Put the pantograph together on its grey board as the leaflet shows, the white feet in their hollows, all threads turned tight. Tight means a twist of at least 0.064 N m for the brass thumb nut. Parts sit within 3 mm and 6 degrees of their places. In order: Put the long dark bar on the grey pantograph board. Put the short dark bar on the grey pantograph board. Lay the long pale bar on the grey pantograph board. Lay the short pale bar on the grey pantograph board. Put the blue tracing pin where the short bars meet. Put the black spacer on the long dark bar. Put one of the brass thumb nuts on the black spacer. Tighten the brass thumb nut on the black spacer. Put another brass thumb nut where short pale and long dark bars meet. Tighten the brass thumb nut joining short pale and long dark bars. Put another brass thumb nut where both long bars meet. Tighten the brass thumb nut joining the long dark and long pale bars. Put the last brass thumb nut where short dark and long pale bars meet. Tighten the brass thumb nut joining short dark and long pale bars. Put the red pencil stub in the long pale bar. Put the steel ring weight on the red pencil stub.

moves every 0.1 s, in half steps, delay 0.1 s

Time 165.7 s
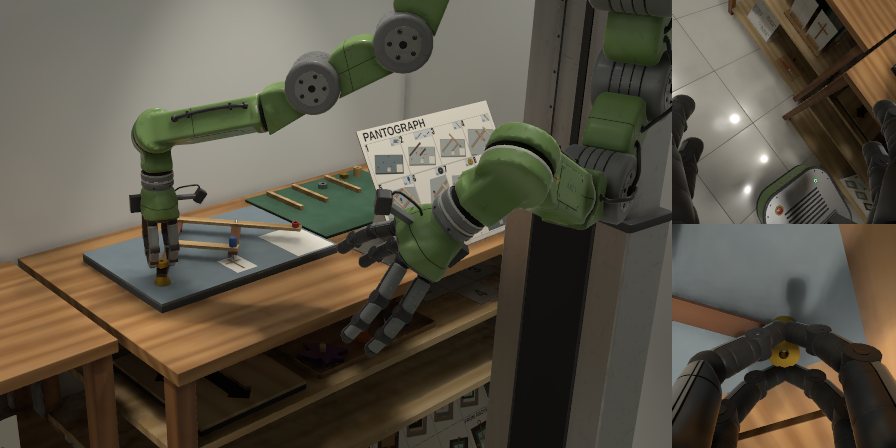C522 R417685658500600500525500403000t519496646i518506646m482505646r482496646e490596652 L506625504435573522497469595126t518574647i518426647m482426647r482574647e587605551

R502496502498610500500
R502498502500610500500
R502496500500610500500
R502496500500608500500
R502498500500608500500
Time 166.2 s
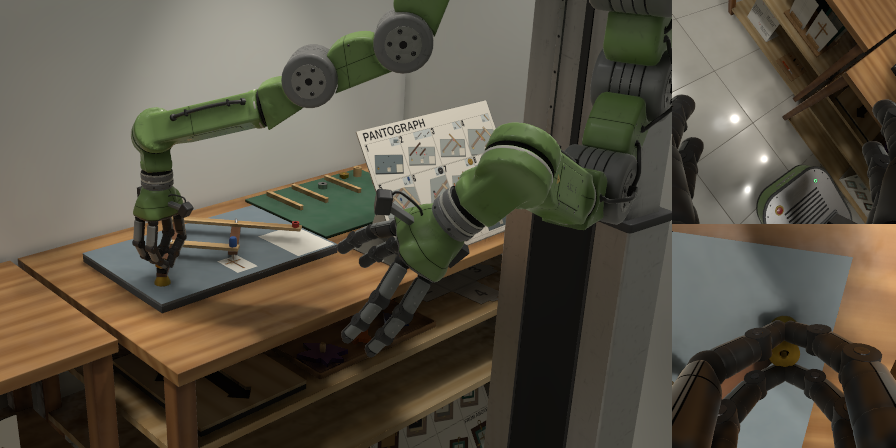C522 R417685658500600500429500429000t519496646i518506646m482505646r482496646e488593652 L506625504435573522497469595126t518574647i518426647m482426647r482574647e587605551

R502496500500610500500
R502496500500608500500
R502498500500608502500e502502500
R502496500500610502500e506508499
R502496500500610500500
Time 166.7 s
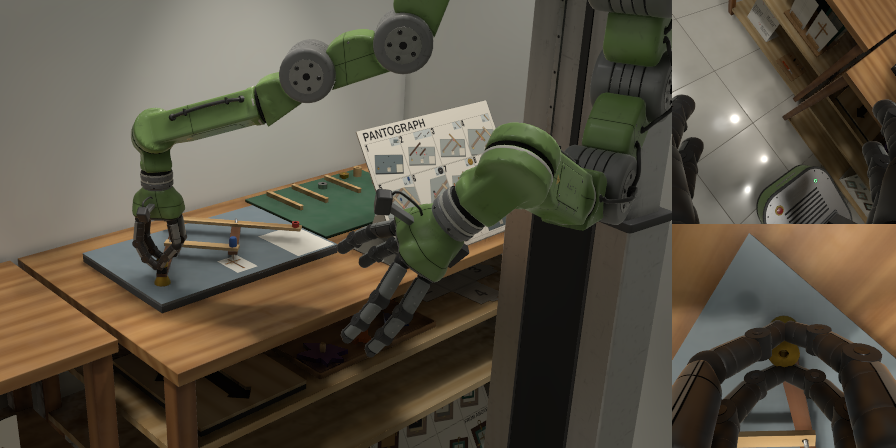C522 R417685658500600500403500524000t519496646i518506646m482505646r482496646e487591652 L506625504435573522497469595126t518574647i518426647m482426647r482574647e587605551

R502498500500610500500e496496501
R502498500500608500500
R502496500500610502500e502504500 Le500498498
R502496500500610502500
R502498500500610500500
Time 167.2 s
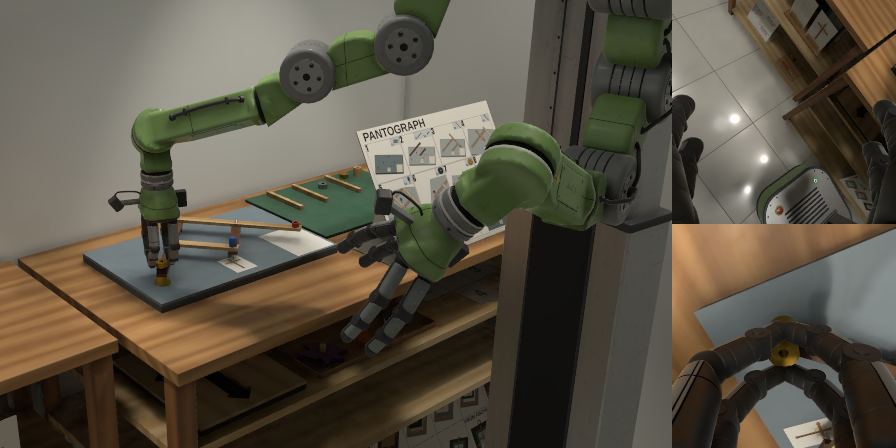C522 R417685658500600500472500596000t519496646i518506646m482505646r482496646e488591652 L506625504435573522497469595126t518574647i518426647m482426647r482574647e587606551

R502498500500606500500
R502496500500586500500
R502496500500562500500t499524485i500466477m500466477r500534477
R502498502500534502500t499516490i500475485m500476485r500524485
Rt500500498i500495496m500495496r500504496
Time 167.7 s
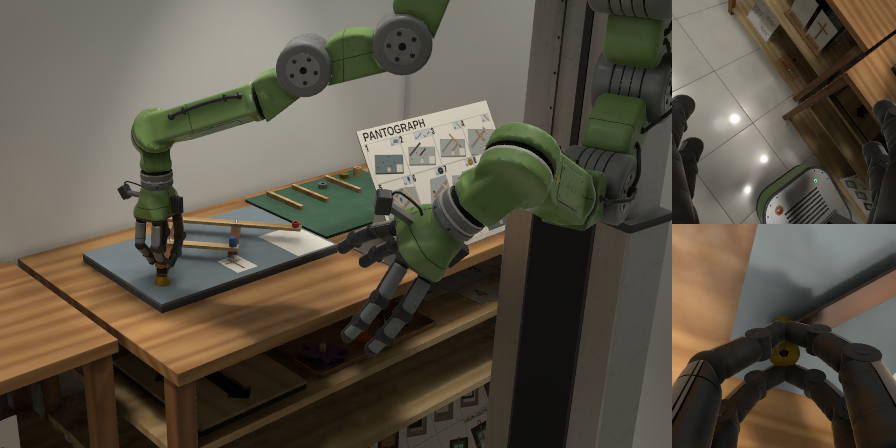C522 R417685658500600500548500588000t519496646i518506646m482505646r482496646e486589652 L506625504435573522497469595126t518574647i518426647m482426647r482574647e587605551

R502496500t500488500i500509500m500510500r500489500
Rt500488501i500511501m500511501r500488501
hold
Rm500506501r500494501
hold
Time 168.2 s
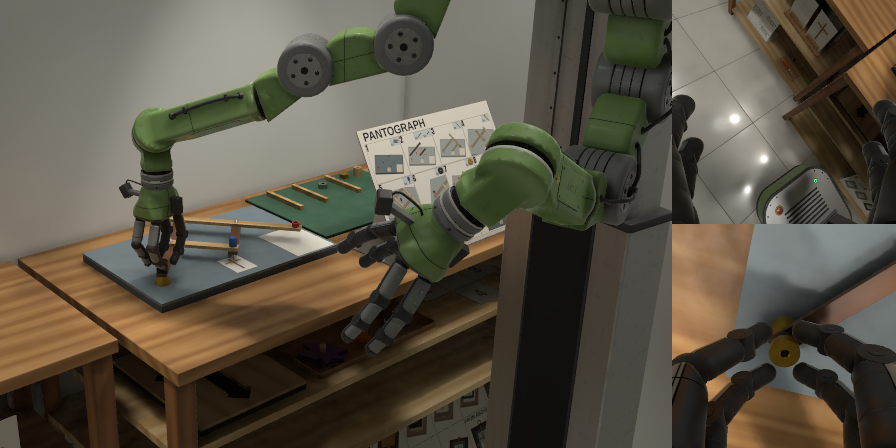C522 R417685658499600500550500587015t519484647i518515647m482515647r482485647e487589652 L506625504435573522497469595126t518574647i518426647m482426647r482574647e587605551

R504498501500498500500
R504498499500484500500i500501500
R502496500500466500500
R502496500500438500500
R502498502500412500500
